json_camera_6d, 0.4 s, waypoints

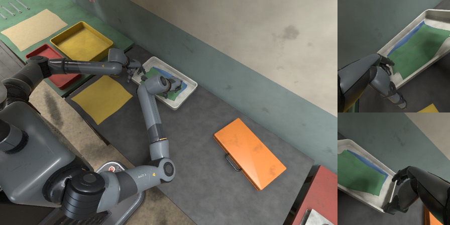R 14 -113 1018, 4 45 89, 66 -69 31, 70, tips 16 4 124, 27 90 125, 6 90 125, -13 40 67. L -194 -217 1153, -9 57 82, -66 59 -48, 87, tips 17 13 122, 29 -105 124, 6 -76 119, -13 -40 67. Base. Camera 977, 0 -48 -88
{"right": {"position": [0.014, -0.113, 1.018], "rotation": [-0.751, -0.577, 0.323, 0.659, -0.685, 0.310], "gripper": 0.070, "thumb": [0.016, 0.004, 0.124], "index": [0.027, 0.090, 0.125], "middle": [0.006, 0.090, 0.125], "ring": [-0.013, 0.040, 0.067]}, "left": {"position": [-0.194, -0.217, 1.153], "rotation": [0.751, 0.577, -0.322, -0.655, 0.586, -0.477], "gripper": 0.087, "thumb": [0.017, 0.013, 0.122], "index": [0.029, -0.105, 0.124], "middle": [0.006, -0.076, 0.119], "ring": [-0.013, -0.040, 0.067]}, "base": [0.000, 0.000, 0.000]}

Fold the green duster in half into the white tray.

{"right": {"position": [0.014, -0.113, 1.018], "rotation": [-0.751, -0.577, 0.323, 0.659, -0.685, 0.310], "gripper": 0.070, "thumb": [0.017, 0.003, 0.124], "index": [0.027, 0.090, 0.125], "middle": [0.006, 0.090, 0.125], "ring": [-0.013, 0.040, 0.067]}, "left": {"position": [-0.195, -0.217, 1.153], "rotation": [0.751, 0.577, -0.322, -0.655, 0.586, -0.476], "gripper": 0.071, "thumb": [0.017, 0.012, 0.122], "index": [0.029, -0.105, 0.123], "middle": [0.006, -0.044, 0.075], "ring": [-0.013, -0.041, 0.066]}, "base": [0.000, 0.000, 0.000]}
